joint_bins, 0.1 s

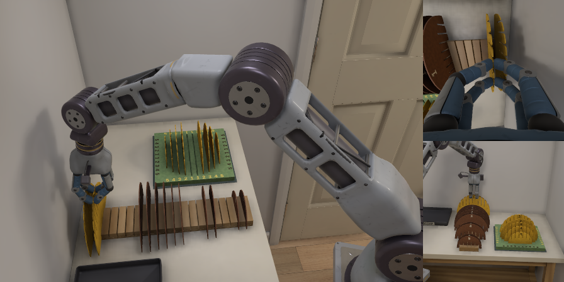R joints 6 44 73 4 57 -27, 1000 -59 123, 11 4 -99, 94 33 12, 0, tips 18 -7 146, 18 6 146, -18 6 146, -18 -7 146. Torso joints 352. Base. Camera 566 536 854, 17 -75 -64, -97 -23 0

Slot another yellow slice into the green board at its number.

127 131 117 125 142 130 0 128 128 128 128 128 128 128 128 128 128 128 128 128 128 128 128
